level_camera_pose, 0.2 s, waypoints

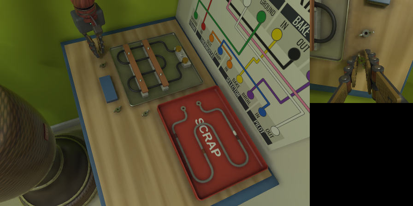R -185 601 526, 1 100 0, -83 1 -56, 13. Camera 651, 6 89 44, 100 -7 0
R454650381501600500417501444013

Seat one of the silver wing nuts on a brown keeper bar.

R458643381500600500422500438009
